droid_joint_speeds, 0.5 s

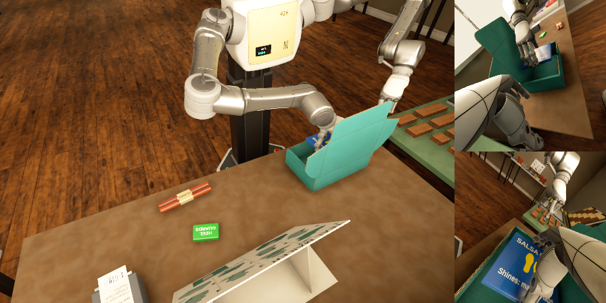R joints 73 43 -81 113 86 -42 -13, 537 31 917, 0 4 -100, -7 100 4, 104, tips 8 -19 128, 25 118 132, 6 117 135, -12 117 129. L joints 72 91 -99 135 67 -23 13, 494 288 937, 0 0 -100, -57 83 0, 59, tips 10 0 134, 16 -103 135, 7 -47 80, -11 -44 72. Torso joints 743. Base. Camera 1080 -537 1595, -68 21 -70, 37 93 -8

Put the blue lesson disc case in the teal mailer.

[0.00, 0.00, 0.00, 0.00, 0.01, 0.00, -0.01, 0.00, -0.002, 0.000, 0.001, 0.000, 0.000, 0.000, 0.000, 0.000, 0.000, 0.000, 0.000, 0.000, 0.00, 0.00, 0.00, 0.00, 0.00, 0.00, 0.00, 0.43, 0.000, 0.000, 0.000, 0.000, 0.000, 0.000, 0.000, 0.000, 0.000, 0.000, 0.000, 0.000, 0.000, 0.000, 0.000, 0.000]
